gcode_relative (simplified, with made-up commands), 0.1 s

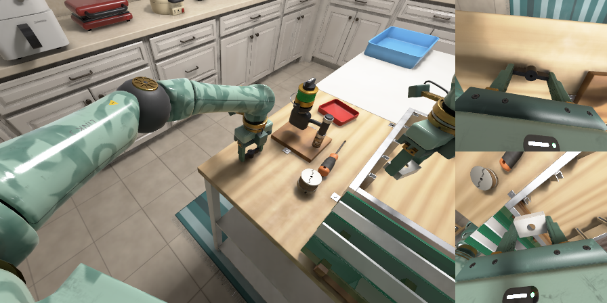R 531 -246 181, 1 0 -100, 64 -77 1, 55. L 598 102 19, 0 0 -100, 81 -59 1, 67. Base. Camera 144 26 540, 62 22 -75, 33 -94 0

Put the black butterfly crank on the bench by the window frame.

T1 G91 G1 X0.0 Y0.0 Z0.0 A0.0 B0.0 C0.0 S45.1
T2 G91 G1 X-0.3 Y-0.5 Z0.6 A0.0 B0.0 C0.0 S57.1
